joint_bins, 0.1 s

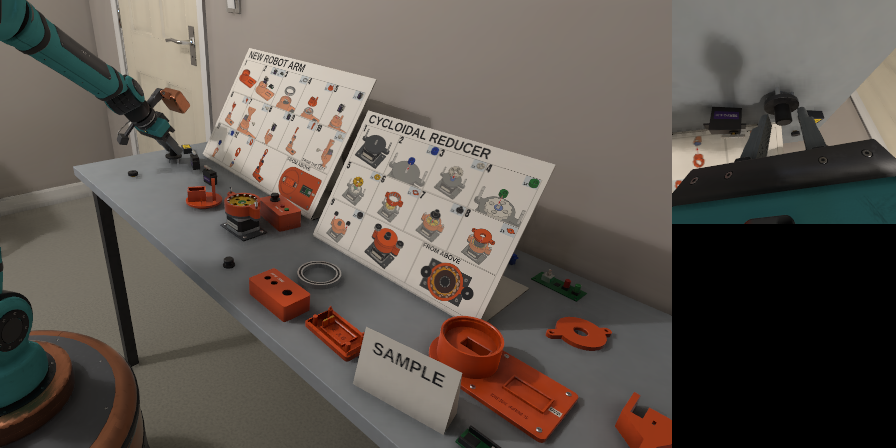R joints -14 1 122 -33 25 49, 725 113 41, 60 -9 -79, 15 99 0, 38. Camera -304 -900 508, 81 36 -45, 43 -90 5

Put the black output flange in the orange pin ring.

128 128 128 128 128 128 0
